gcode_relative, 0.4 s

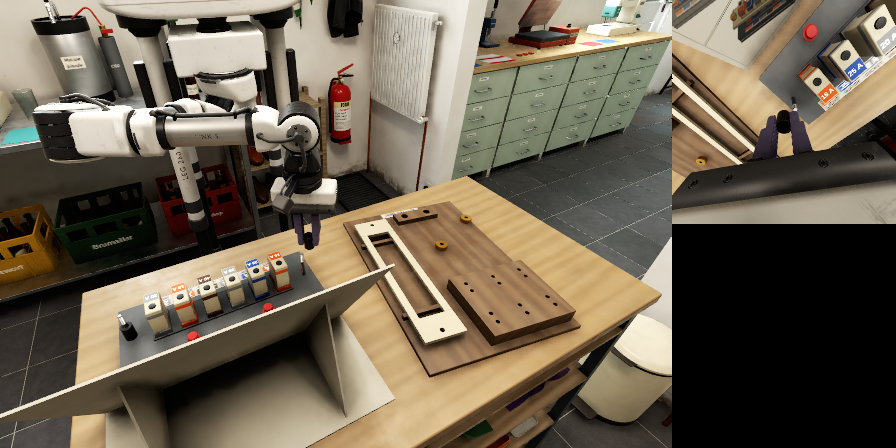R 605 82 141, 0 1 -100, -42 -91 -1, 18. Base. Camera 1137 -42 579, -76 26 -60, 33 94 -1

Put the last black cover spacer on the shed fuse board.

G91 G1 X-10.1 Y-10.6 Z-8.6 A-0.3 B0.2 C2.7 S0.0
